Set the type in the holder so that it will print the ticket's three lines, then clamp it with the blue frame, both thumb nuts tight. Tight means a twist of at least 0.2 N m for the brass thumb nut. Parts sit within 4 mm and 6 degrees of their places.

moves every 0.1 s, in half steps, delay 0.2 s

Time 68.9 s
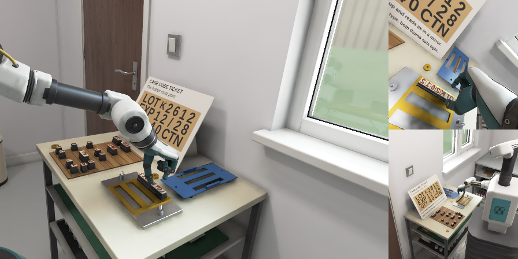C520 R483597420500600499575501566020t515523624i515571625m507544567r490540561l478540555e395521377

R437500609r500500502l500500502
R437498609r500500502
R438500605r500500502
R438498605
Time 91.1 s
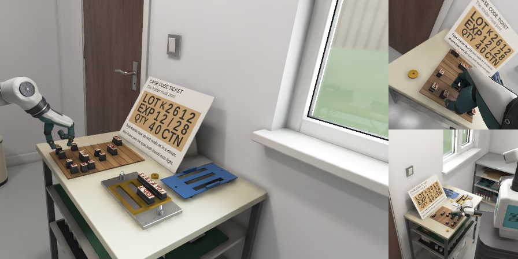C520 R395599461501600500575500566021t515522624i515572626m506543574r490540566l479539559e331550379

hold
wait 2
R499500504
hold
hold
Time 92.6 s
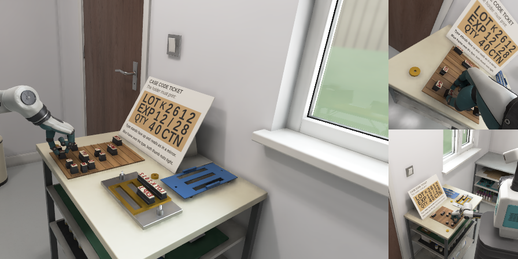C520 R395605461500600500576500566006t515531624i515562625m506544574r490540566l479539559e330551381

Rt501513496m500500497l501501497
Rt501514496m500500497r500500497l501501498
Rm500500497r500500497l500500498
R498490502m500500497l500500498
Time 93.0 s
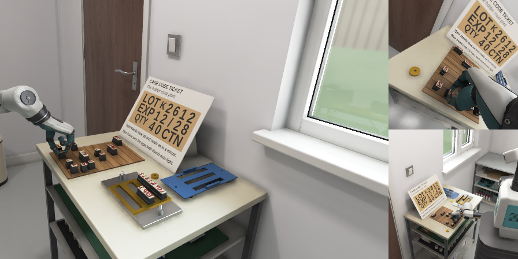C520 R395605461500600500576500566004t515533624i516560625m506544571r490540563l479539557e330551381

R498476502m500500497r500500497l500500498
R509456495
R527440484m500500497r500501497l500501498
R554444470
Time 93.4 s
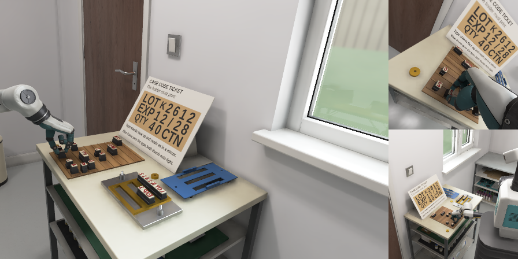C520 R395604461500600500576500566004t515533624i516560625m506544568r490540560l479540554e330551380

R578466456m500500497l500501498
R594486447r499501499
R599496443
R598494445m500501499l500501499
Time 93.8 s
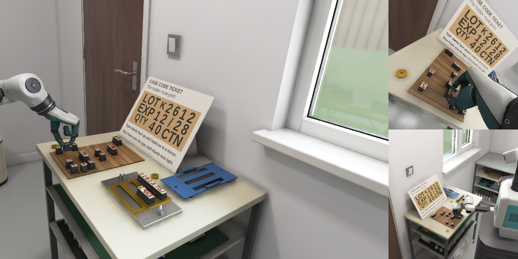C520 R404594456500600500575500566004t515533624i516560625m506544565r490541557l478541552e343546372

R598494445m500501499r500501499
R598494445
R599496443
R599494441
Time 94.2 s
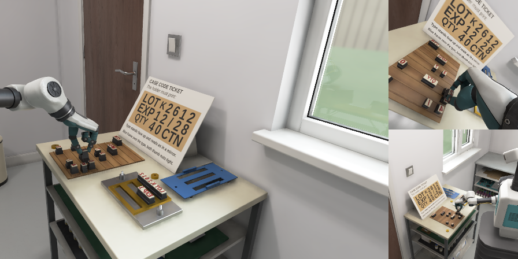C520 R423594445500600500575500566005t515533624i516560625m506545563r490542556l478542551e363531361

R599494441500498500500
R599494443
R599494443
R596494447
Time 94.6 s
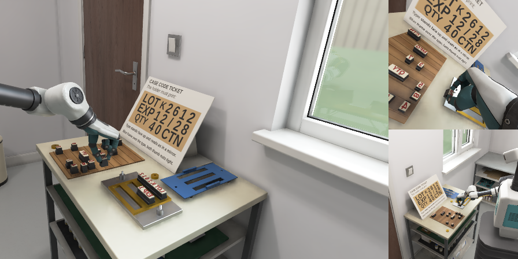C520 R443594433500600500575500566005t515533624i516560625m506545563r490542556l478542551e375519359

R592496446
R577506454
R555520464498500498500
R532530479
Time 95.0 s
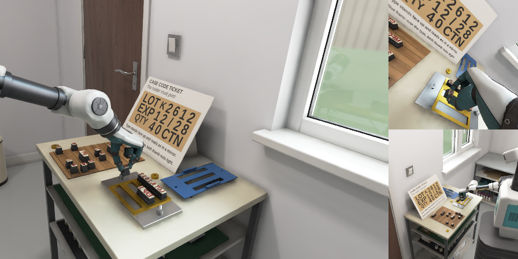C520 R462594423499600500575500566005t515533624i516560625m506545563r490542556l478542551e382515364

R512528490
R503518496
hold
hold
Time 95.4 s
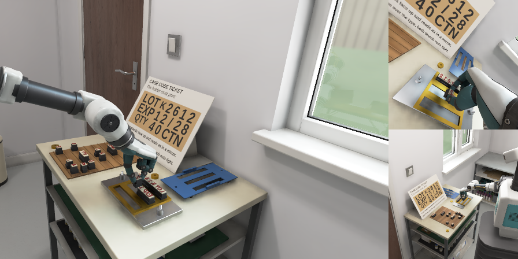C520 R470599417500600500575500566005t515533624i516560625m506545563r490542556l478542551e384519372

R496496501
hold
hold
R498498500
R500502498
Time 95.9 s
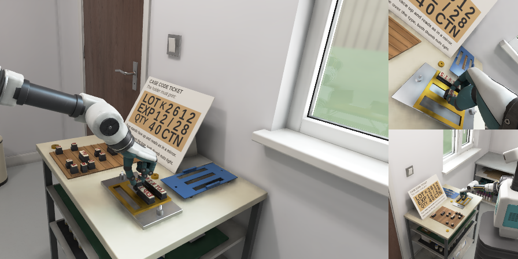C520 R470600417500600500575500566005t515533624i516560625m506545563r490542556l478542551e383520374

R500506498
R500506502
R498506502
R496506501
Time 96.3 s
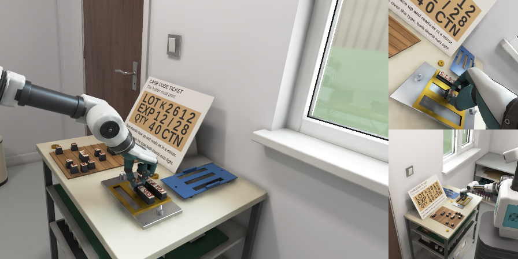C520 R471602417500600500575500567005t515533624i516560625m506545563r490542556l478542551e384521375

R496508499
R498508500
hold
hold
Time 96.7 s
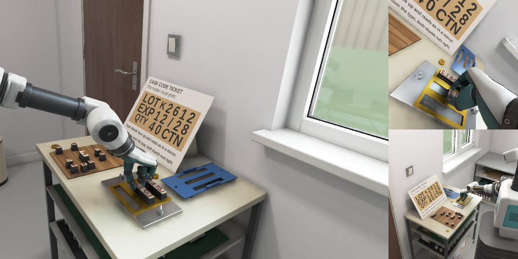C520 R471604417500600500575500566005t515533624i516559625m506545563r490542556l478542551e383522377

R496498499500500500500
Rt502513496i502488496r500501500
hold
R498498502
hold
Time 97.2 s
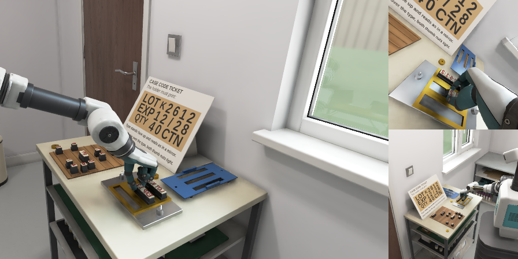C520 R471604417500600500575500566005t515533624i516559625m506545563r490543556l478542551e384522378

hold
R496496501t501507498i501494498
Rt500501500i500500501
R498494502t500498500i500502500
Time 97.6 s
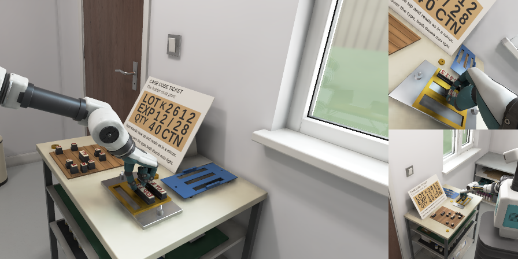C520 R471604417500600500575500566005t516533624i516559625m506545563r490543556l478542551e384522378

R498490502t500496500i499504500
R496478501t500490500i499511499m500500502r500499502l500499501
R491464503t500490500m500501504r500500504l501497503
R467460513t500494500m500499504r500499504l501497505
